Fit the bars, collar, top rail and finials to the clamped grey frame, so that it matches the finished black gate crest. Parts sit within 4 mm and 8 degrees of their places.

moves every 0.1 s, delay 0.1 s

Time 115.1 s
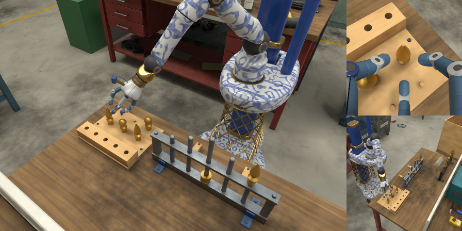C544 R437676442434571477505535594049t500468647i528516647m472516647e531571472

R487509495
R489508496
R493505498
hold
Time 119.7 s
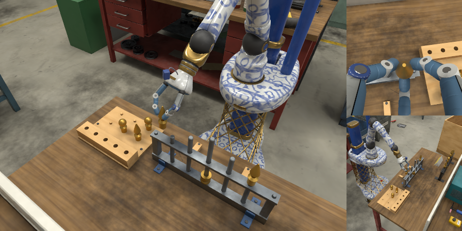C544 R493635390452571449460534585021t500483646i516509646m483510644e567548477

R513507489
R506506496
R502501499500499500500
hold
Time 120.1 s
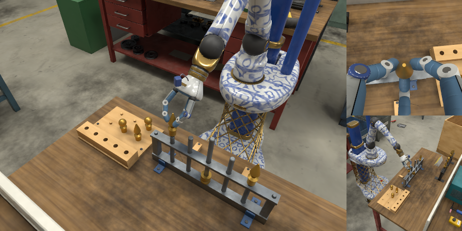C544 R500636385454571447457534584021t500483646i516509646m483510644e570548474

hold
Ri483483488m514489491
R499501500500500499500
R498504501499500498500
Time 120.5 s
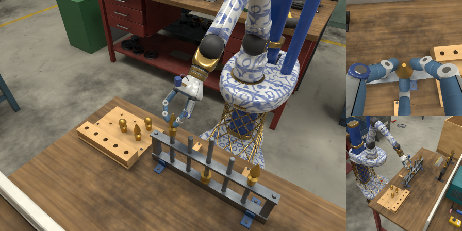C544 R500636385455572447456534583021t500483646i516509646m483510644e569548474

R499505501
R500504500500500499500
R500504500
R499504501
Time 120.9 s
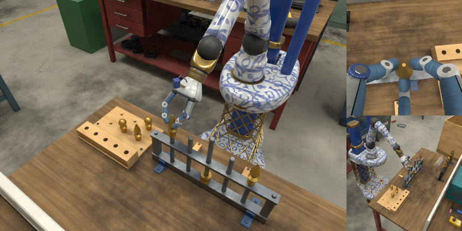C544 R499638385456572446457536583021t500482646i516508646m483510644e567549474

R500503501
R501503500
R500503500
R500504500
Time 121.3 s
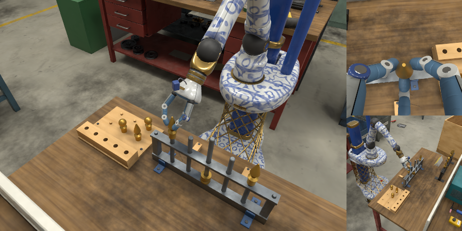C544 R499640385456572446457536583021t500482646i516508646m483510644e567549473

R500504500
R500505500
R501505501
R501505501
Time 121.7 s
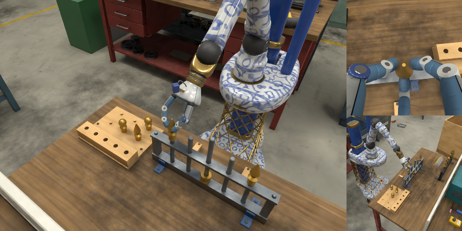C544 R499642385456572446457536583021t500482646i516508646m483510644e566550471

R500505501
R500504500
R500502500i484483488m513489492
R500500500
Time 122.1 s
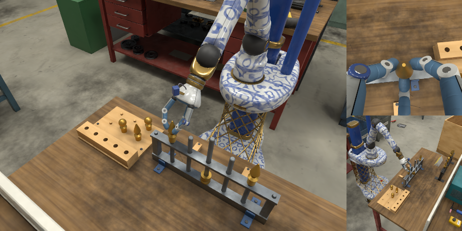C544 R499645385456572446457536583021t500482646i516508646m483510644e566550470

hold
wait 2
Rt500509496i491492495m507494497
Rt500500499i499500500m501500500
Rt500499500i501500500m499500500
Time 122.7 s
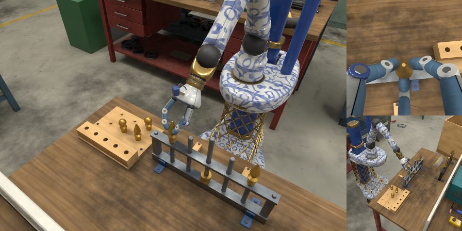C544 R499645385456572446457536583021t500482646i516508646m483510644e566550470

Rt500499500i501501500m499501500
Rt500499500i501501500m498501500
Rt500498500i502501500m498501500
Rt500494500i505503500m495503501
hold
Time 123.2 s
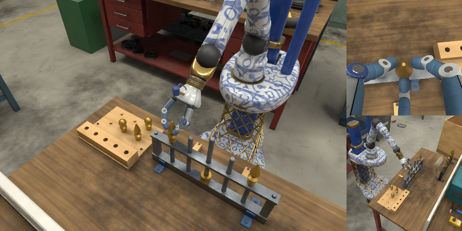C544 R499645385456572446457536583027t500479647i518510646m481511645e566550470

Rm497502501
Rm500500501
R500500500
hold
hold
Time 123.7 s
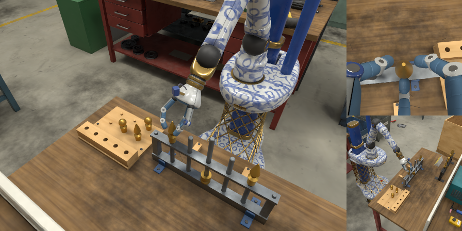C544 R499645385456572446457536583037t500473647i523512646m477513646e566550470

R506493508t500494500i505504501m495503501
R512487515
R513486516503500499500i504503500
R511490515506499499500
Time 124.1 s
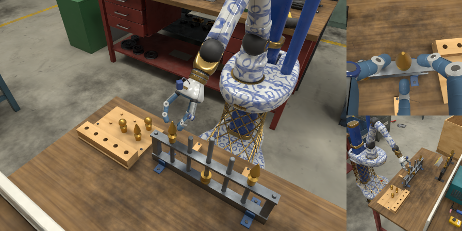C544 R502641389456572447457535583046t500468647i527516647m474515647e569548474

R507495520509496499500m499501500
R504499527512494500500i501500500
R497504535513492502500
R490509538512489504500
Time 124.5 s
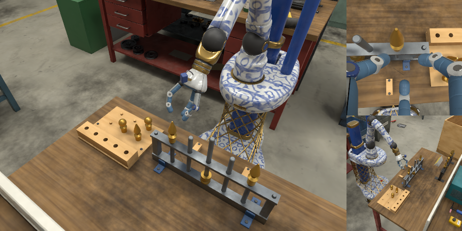C544 R505640400459580455451522584048t500468647i528516647m472516647e572546481

R481514537511487506500
R475519534509487508500
R472524532507488510500
R471528532506489512500
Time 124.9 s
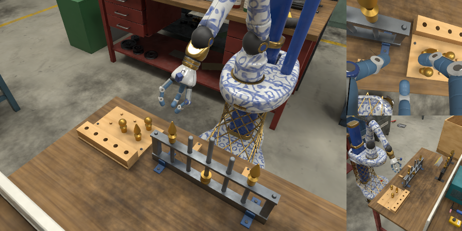C544 R496647416458581460435504576049t500468647i528516647m472517647e570546485

R474532532504491514500
R480535532502494515500
R487535529500498516500
R492530525499501516500e482514472
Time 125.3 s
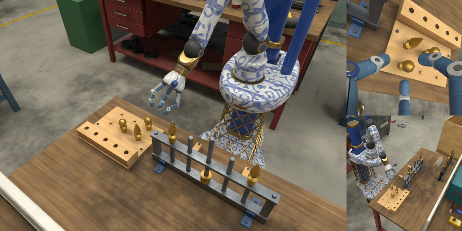C544 R485662429447573458428486568049t500468647i528516647m472517647e559549484

R495521518500504514500e485514473
R497513509500505511500
R495511502500504507500
R493511498500502503500
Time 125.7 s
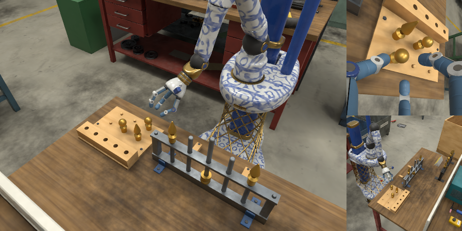C544 R482670436432562460435474571049t500468647i528516647m472517647e552554474

R495507497
hold
hold
hold
R494507497499500501500
